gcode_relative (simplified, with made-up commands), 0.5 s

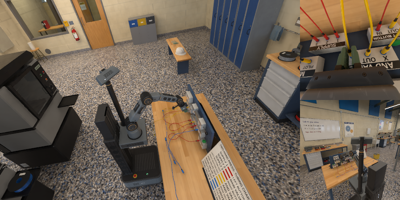R 631 113 163, 40 0 -92, 0 100 0, 12. Base. Camera 323 -980 1327, -3 76 -65, 98 -9 -15

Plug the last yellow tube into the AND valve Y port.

G91 G1 X18.0 Y1.0 Z0.2 A0.0 B0.0 C0.0 S0.0
